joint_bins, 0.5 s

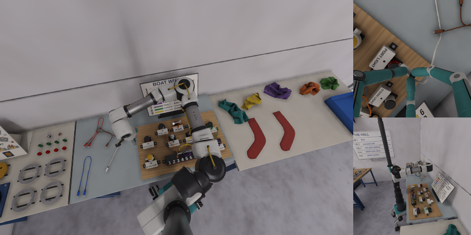R joints 98 26 -97 109 -100 85 -84, 470 0 195, 26 -5 -97, 95 -19 26, 7, tips 0 -15 200, 7 1 199, -8 2 199. Torso joints 445. Base. Camera 34 -39 1099, 38 -27 -89, -59 -81 0

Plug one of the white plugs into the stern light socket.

128 121 128 123 129 130 129 0 128 128 128 128 128 128 128 128 128 128 95 59 106
